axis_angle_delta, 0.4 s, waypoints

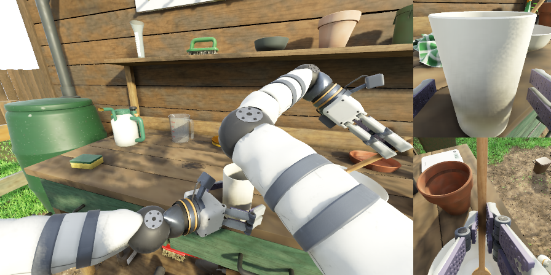R 222 -537 196, -72 -37 -59, -42 91 -7, 11. L 378 -268 43, 15 -96 -22, -99 -15 -1, 120. Camera 131 -43 326, 83 -43 -34, -46 -89 0

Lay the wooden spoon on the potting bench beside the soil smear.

right position: -2.6 -1.1 -0.1; rotation: 0.43 -0.90 -0.03 17.7; gripper: 0.1
left position: -0.5 3.1 0.7
